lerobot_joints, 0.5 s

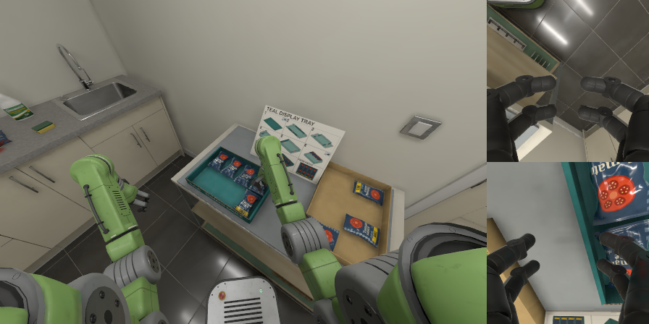R joints -9 -11 75 43 99 165 77, 470 -162 103, -18 -12 -98, 81 55 -22, 74, tips 18 -45 147, 18 45 147, -18 45 147, -18 -45 146. L joints 29 -15 71 62 105 165 -14, 435 394 135, 0 0 -100, 0 100 0, 24, tips 19 20 131, 18 -20 131, -18 -20 131, -18 19 130. Torso joints 762. Base. Camera 110 -7 755, 65 -6 -76, -9 -100 0
{"right_j1.pos": -8.5, "right_j2.pos": -10.6, "right_j3.pos": 75.1, "right_j4.pos": 42.7, "right_j5.pos": 98.7, "right_j6.pos": 165.1, "right_j7.pos": 76.7, "right_grip.pos": 58, "right_thumb_x.pos": 18.5, "right_thumb_y.pos": -45.0, "right_thumb_z.pos": 146.6, "right_index_x.pos": 18.4, "right_index_y.pos": 44.5, "right_index_z.pos": 146.7, "right_middle_x.pos": -18.4, "right_middle_y.pos": 44.9, "right_middle_z.pos": 146.5, "right_ring_x.pos": -18.4, "right_ring_y.pos": -44.8, "right_ring_z.pos": 146.4, "left_j1.pos": 29.1, "left_j2.pos": -14.5, "left_j3.pos": 71.4, "left_j4.pos": 61.5, "left_j5.pos": 104.8, "left_j6.pos": 165.1, "left_j7.pos": -14.3, "left_grip.pos": 19, "left_thumb_x.pos": 18.6, "left_thumb_y.pos": 19.9, "left_thumb_z.pos": 130.7, "left_index_x.pos": 18.4, "left_index_y.pos": -19.8, "left_index_z.pos": 130.6, "left_middle_x.pos": -18.4, "left_middle_y.pos": -19.9, "left_middle_z.pos": 130.7, "left_ring_x.pos": -18.4, "left_ring_y.pos": 19.3, "left_ring_z.pos": 130.1, "t1.pos": 762.3, "forward.pos": 0.0, "left.pos": 0.0, "turn_left.pos": 0.0}

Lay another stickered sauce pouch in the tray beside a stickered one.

{"right_j1.pos": 14.4, "right_j2.pos": -9.0, "right_j3.pos": 68.2, "right_j4.pos": 51.8, "right_j5.pos": 101.8, "right_j6.pos": 163.7, "right_j7.pos": 77.7, "right_grip.pos": 58, "right_thumb_x.pos": 18.5, "right_thumb_y.pos": -45.2, "right_thumb_z.pos": 146.3, "right_index_x.pos": 18.4, "right_index_y.pos": 44.4, "right_index_z.pos": 146.8, "right_middle_x.pos": -18.4, "right_middle_y.pos": 45.6, "right_middle_z.pos": 146.1, "right_ring_x.pos": -18.4, "right_ring_y.pos": -45.0, "right_ring_z.pos": 146.6, "left_j1.pos": 29.0, "left_j2.pos": -14.5, "left_j3.pos": 71.3, "left_j4.pos": 61.6, "left_j5.pos": 104.7, "left_j6.pos": 165.0, "left_j7.pos": -14.2, "left_grip.pos": 19, "left_thumb_x.pos": 18.6, "left_thumb_y.pos": 19.9, "left_thumb_z.pos": 130.7, "left_index_x.pos": 18.4, "left_index_y.pos": -20.1, "left_index_z.pos": 130.8, "left_middle_x.pos": -18.4, "left_middle_y.pos": -19.8, "left_middle_z.pos": 130.7, "left_ring_x.pos": -18.4, "left_ring_y.pos": 19.5, "left_ring_z.pos": 130.8, "t1.pos": 762.3, "forward.pos": 0.0, "left.pos": 0.0, "turn_left.pos": 0.0}
